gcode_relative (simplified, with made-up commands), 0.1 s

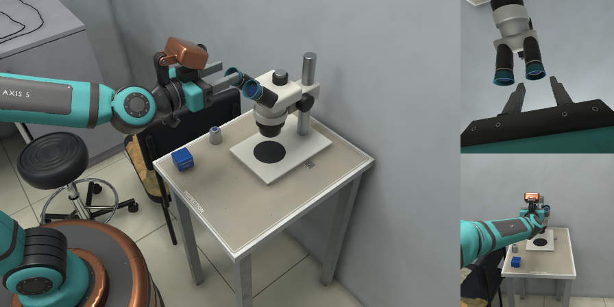R 592 143 306, 88 47 -5, -47 88 0, 51. Camera 516 -572 777, 7 70 -71, 99 -16 -5

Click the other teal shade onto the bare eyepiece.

G91 G1 X-0.2 Y0.4 Z-0.1 A0.0 B0.0 C0.0 S24.6
